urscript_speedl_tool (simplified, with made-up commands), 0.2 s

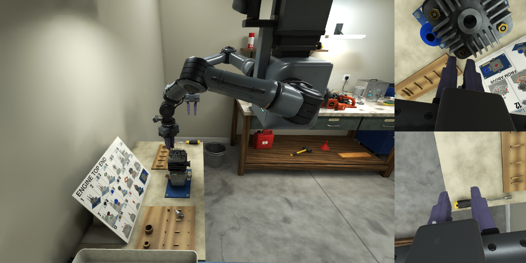R -33 473 1160, 0 97 -26, -100 -1 -1, 30. L -141 546 878, 0 100 0, -72 0 -70, 13. Base. Camera 772, 0 46 89, 100 0 0

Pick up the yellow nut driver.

right: speedl(in_tool([-0.065, 0.028, 0.081, 0.01, -0.08, -0.61]), a=5)
right: rq_move(184)
left: speedl(in_tool([0.037, 0.018, -0.081, 0.05, -0.04, -0.39]), a=5)
left: rq_move(173)
set_base([0.000, 0.000, 0.00])
